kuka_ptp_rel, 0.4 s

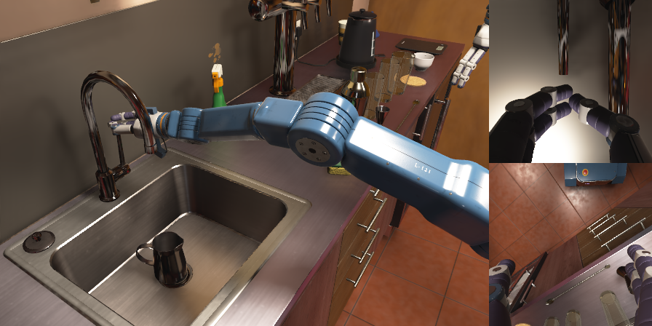R joints 161 0 84 0 -76 -90, 547 -225 1132, 0 0 -100, 0 100 0, 126, tips 0 -75 146, 12 74 147, -12 74 147. L joints 126 42 51 -150 -19 33, 740 748 1100, 72 67 -18, -66 74 11, 0, tips 0 7 145, 12 -6 146, -12 -6 146. Torso joints 665. Camera -187 785 1566, 77 -31 -56, -38 -92 -1

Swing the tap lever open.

R: PTP_REL {A1 -0.16, A2 -0.03, A3 -0.18, A4 0.02, A5 -0.06, A6 0.01}
L: PTP_REL {A1 -10.47, A2 -2.61, A3 -13.65, A4 18.09, A5 6.87, A6 -11.43}
L: SET_thumb({thumb_x 0.0, thumb_y -9.0, thumb_z -4.9})
L: SET_index({index_x 0.0, index_y 7.0, index_z -3.5})
L: SET_middle({middle_x 0.0, middle_y 7.0, middle_z -3.5})
